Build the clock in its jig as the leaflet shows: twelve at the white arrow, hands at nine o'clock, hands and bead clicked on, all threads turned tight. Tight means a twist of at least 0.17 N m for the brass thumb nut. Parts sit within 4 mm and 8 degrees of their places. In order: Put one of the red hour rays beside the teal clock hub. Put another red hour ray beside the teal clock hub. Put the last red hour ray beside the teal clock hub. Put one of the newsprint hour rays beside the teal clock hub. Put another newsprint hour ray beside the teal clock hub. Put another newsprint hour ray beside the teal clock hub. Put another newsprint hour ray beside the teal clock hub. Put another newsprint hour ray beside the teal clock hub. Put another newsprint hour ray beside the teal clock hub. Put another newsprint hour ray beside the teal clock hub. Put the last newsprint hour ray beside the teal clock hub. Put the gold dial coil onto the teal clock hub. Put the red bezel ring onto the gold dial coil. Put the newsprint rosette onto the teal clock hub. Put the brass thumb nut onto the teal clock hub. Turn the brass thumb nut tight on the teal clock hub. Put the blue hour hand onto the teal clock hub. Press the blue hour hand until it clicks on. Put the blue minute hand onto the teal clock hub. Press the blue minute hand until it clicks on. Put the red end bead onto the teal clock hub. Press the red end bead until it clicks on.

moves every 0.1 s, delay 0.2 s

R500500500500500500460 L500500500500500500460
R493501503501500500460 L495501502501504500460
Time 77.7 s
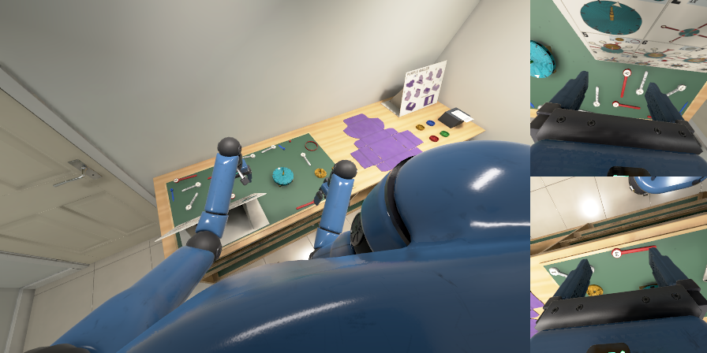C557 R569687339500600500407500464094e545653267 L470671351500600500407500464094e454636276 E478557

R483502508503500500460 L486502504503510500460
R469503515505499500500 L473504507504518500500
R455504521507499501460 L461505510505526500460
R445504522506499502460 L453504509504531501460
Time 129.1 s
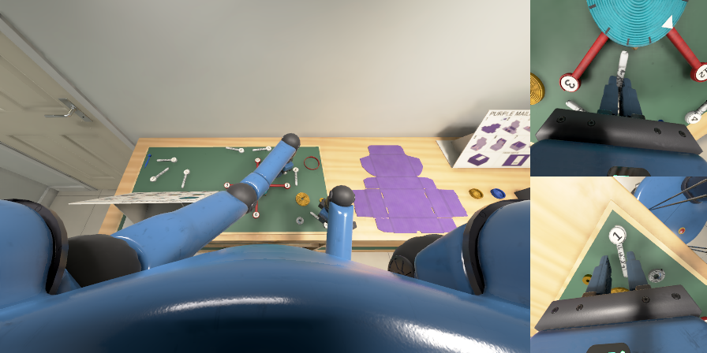C562 R564695301504600496430500428028e548650226 L515698358482598491451500587010e480627299 E500562

R497522498500498500500 L486500492
R499519499 L486499491
R500511499 L487500492
R500504499 L490500495
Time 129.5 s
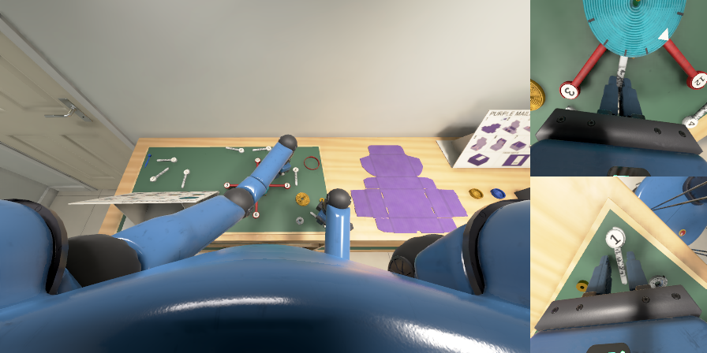C562 R563702301504600496432500427028e549650224 L511698356483598491451500587010e477631295 E500562

L495500497
hold
hold
R500499500500500500472 L499500500499500500518
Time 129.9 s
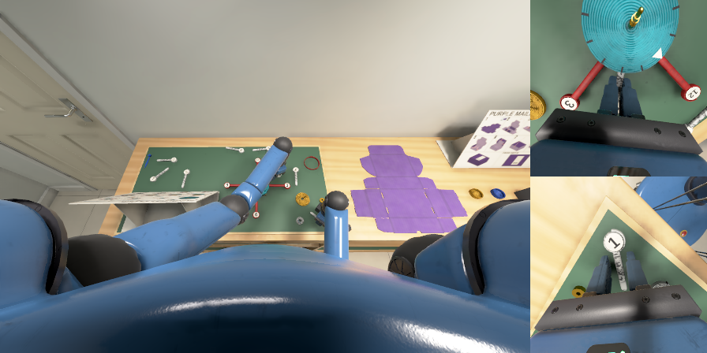C562 R563705301504600496432500427028e549649224 L507698353483598491451500587010e474634292 E500562

hold
hold
hold
hold
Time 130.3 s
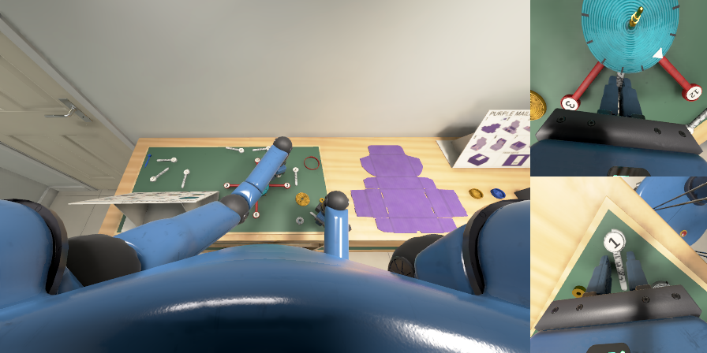C562 R563705301504600496432500427028e548649224 L507698353483598490451500587012e473634293 E500562

hold
L501499499
R500493500 L501492500
R500481500 L500480500
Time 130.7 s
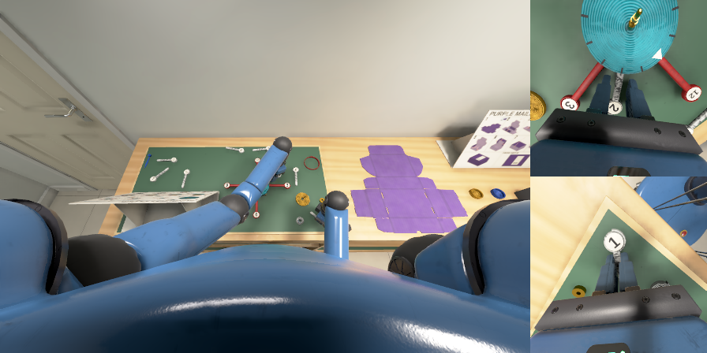C562 R563705301504600496432500427010e549649224 L507698353482598490451500587028e474634293 E500562

R495476507500494501500 L494473498502499498500
R488478518500486502500 L486472493504497495500
R478486532500477503500 L477473487507494492500
R469495545500469503500 L468474483510492490500
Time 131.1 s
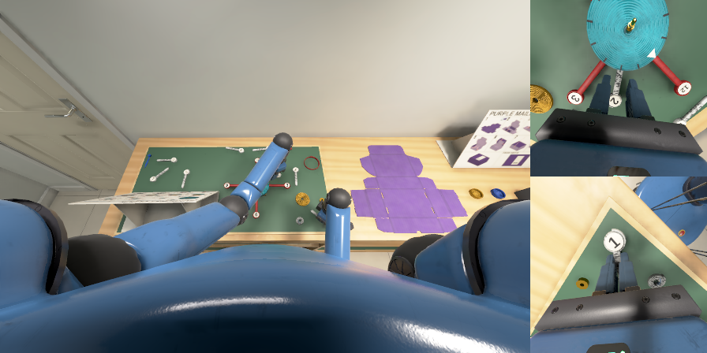C562 R561697303503600497437499423010e550650228 L505690353485599492450500587028e470638289 E500562

R464498552501464503500 L461478481511492490500
R461496553502463503500 L457482480511492491500
R460495553502464501500 L457481480511492493500
R461494552502464500500 L459477480510492494500
